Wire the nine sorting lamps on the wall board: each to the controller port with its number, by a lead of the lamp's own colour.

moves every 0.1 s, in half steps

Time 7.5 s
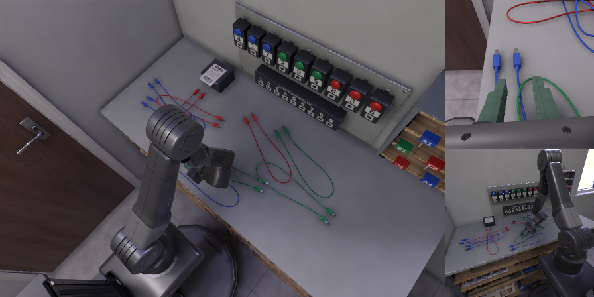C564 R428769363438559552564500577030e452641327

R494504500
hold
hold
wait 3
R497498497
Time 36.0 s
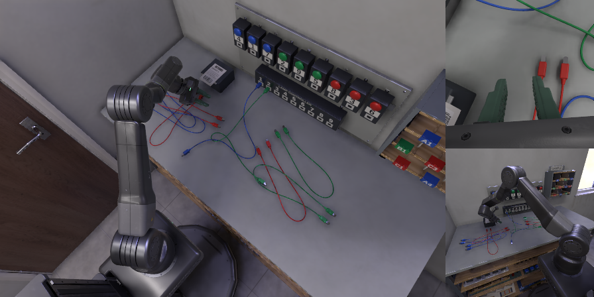C564 R449763432566575494472517405030e414657360

R486518491469534496500
R495518486475530499500
R502516485479526500500
R505508487
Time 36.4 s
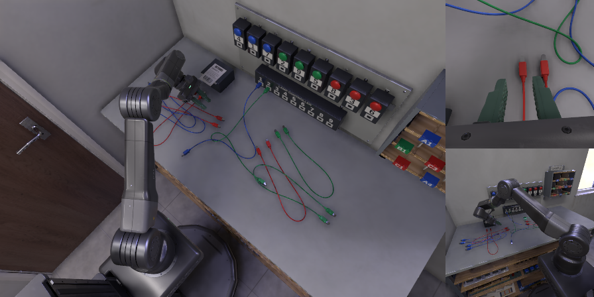C564 R448767430562571467453500412030e414672370

R502502493497504500500
hold
hold
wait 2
R503498497
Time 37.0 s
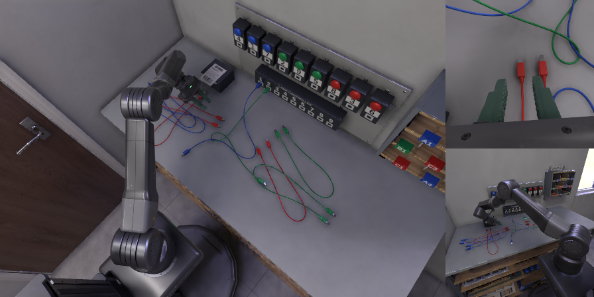C564 R448767429562571466453500412030e415673370

R504498496
hold
hold
hold
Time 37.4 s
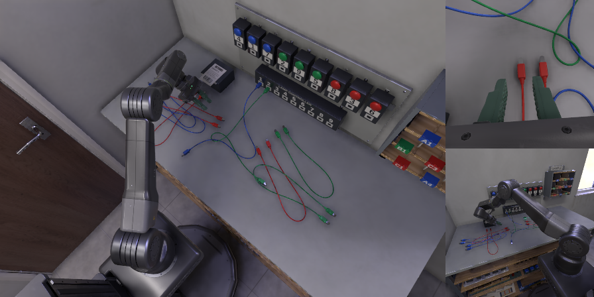C564 R449767429562571467453500412030e415673370

R526526481500500500496
R550554468500502500500
R551564470
R532554479
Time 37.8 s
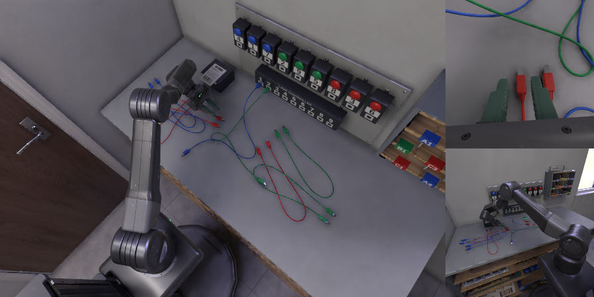C564 R458778424562571466452500412026e420676371

R518544487
R509532492
R506520495
R502512496
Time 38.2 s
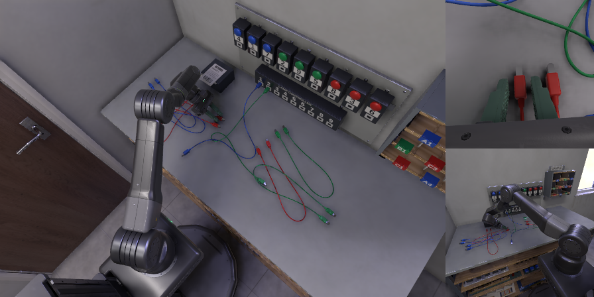C564 R460785423562571466452500412026e422680372

R500506497
hold
hold
R500496497500500500474
hold
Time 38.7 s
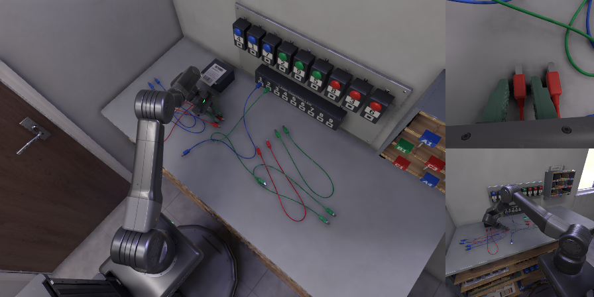C564 R460785423562571466452500412026e422681373

hold
hold
hold
hold
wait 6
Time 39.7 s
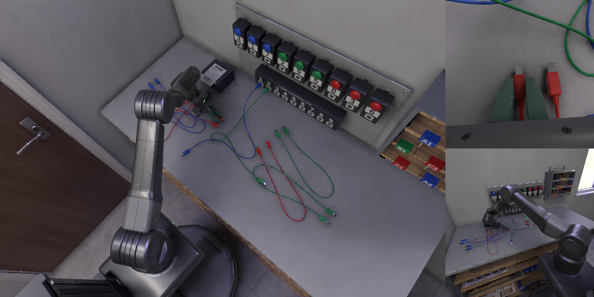C564 R460785423562571466452500412013e422681373

R499468499504496499500
R501436499510490499500
R507424502524480503500
R517430504534470504500
